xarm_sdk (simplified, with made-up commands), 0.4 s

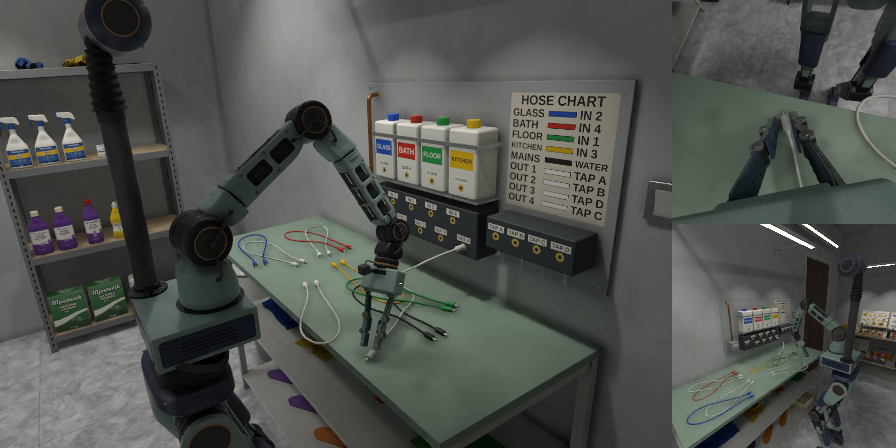R 378 -124 49, -45 -23 -87, -47 88 1, 23. Base. Camera -195 -960 700, 48 82 -32, 85 -52 -6
arm.set_servo_cartesian([377.6, -123.6, 49.3, 179.6, -30.1, -152.0])
arm.set_gripper_position(140)
base.move(0.0, 0.0, 0.0)

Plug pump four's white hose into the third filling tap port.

arm.set_servo_cartesian([377.5, -123.4, 29.3, 179.7, -29.9, -152.0])
arm.set_gripper_position(143)
base.move(0.1, 0.0, 0.0)
